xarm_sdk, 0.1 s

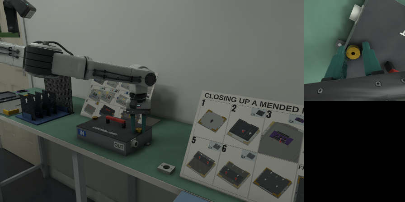R 861 -268 77, 0 -1 -100, -91 40 0, 31. Base. Camera 523 -1056 452, 43 86 -29, 89 -45 1
arm.set_servo_cartesian([861.0, -268.4, 76.9, 179.9, -0.4, -113.8])
arm.set_gripper_position(283)
base.move(0.0, 0.0, 0.0)

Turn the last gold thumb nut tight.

arm.set_servo_cartesian([862.0, -268.9, 78.5, 179.9, -0.4, -90.3])
base.move(0.1, -0.1, 0.0)
